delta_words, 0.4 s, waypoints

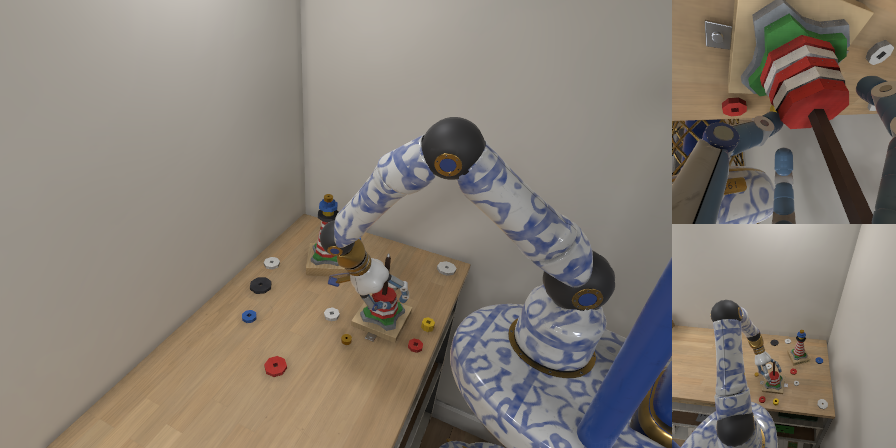R 140 750 792, 51 85 16, 53 -45 72, 61, tips 0 -10 147, 63 36 146, -29 17 147. Base. Camera 843, 1 56 83, 100 -2 0

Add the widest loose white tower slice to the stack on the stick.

R left 3 up 3 near 1 close 1t500502499i500500500m500500500
